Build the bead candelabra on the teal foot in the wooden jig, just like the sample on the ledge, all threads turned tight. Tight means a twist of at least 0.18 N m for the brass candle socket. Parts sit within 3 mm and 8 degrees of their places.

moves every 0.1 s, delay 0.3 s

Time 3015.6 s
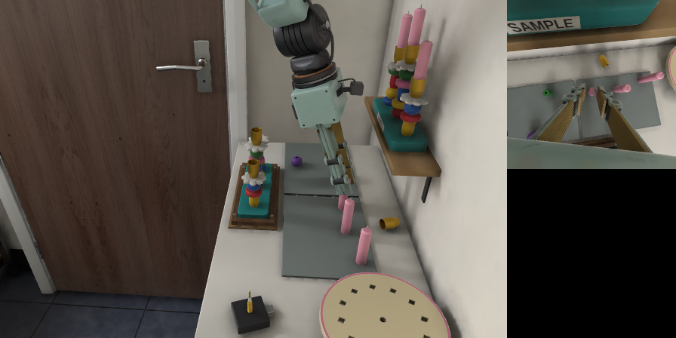C533 R550628436532594489467500406030e453464401

R500481500
R500494500
R500497500
R500499500
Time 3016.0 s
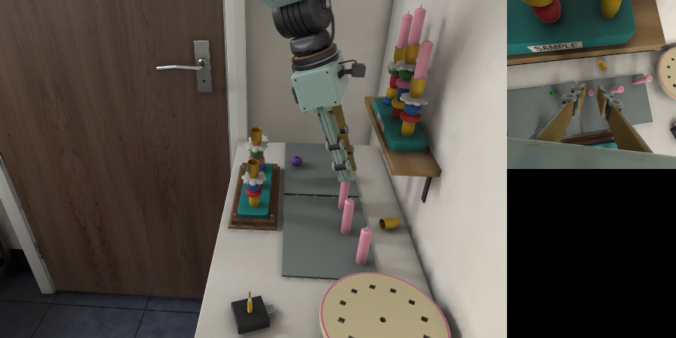C533 R549617436532594489467500406036e449457399

hold
hold
hold
R500516500
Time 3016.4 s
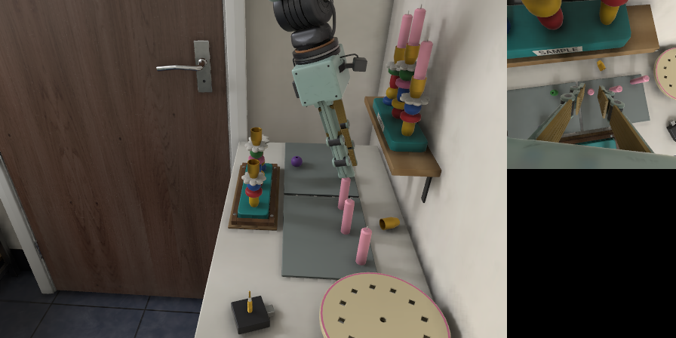C533 R549616436532594489467500406036e449456399

R500530500
R501533500
R500523500
R500510500
hold
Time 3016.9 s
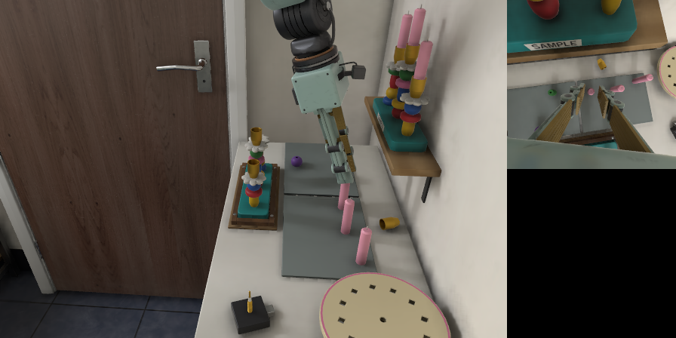C533 R550625436532594488467499406036e452462401

hold
R500500500500500500478
hold
hold
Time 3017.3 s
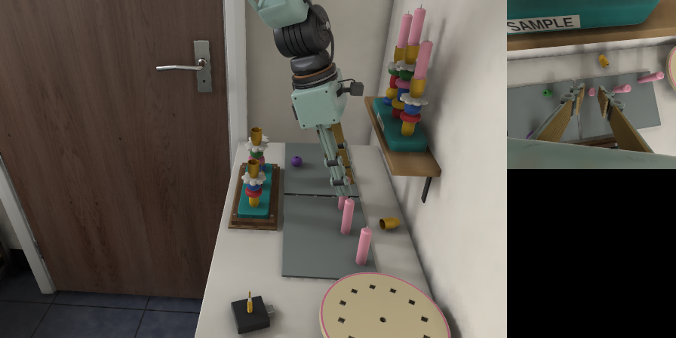C533 R550628436532594489467500406036e453464401

hold
hold
hold
R500500500500500500493
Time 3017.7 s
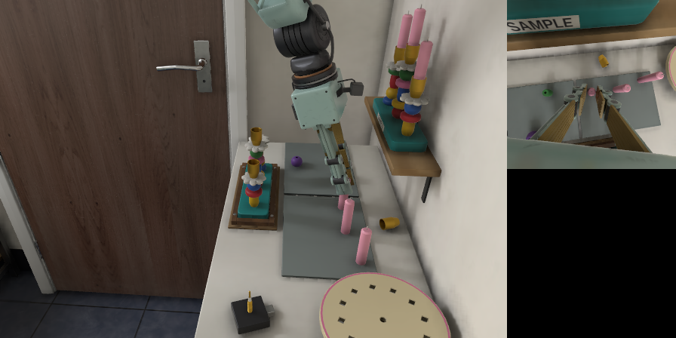C533 R550628436532594488467500406019e453464401

R500500500500500500504
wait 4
R500491500
R500484500
R499490500
R500504500
R501511500
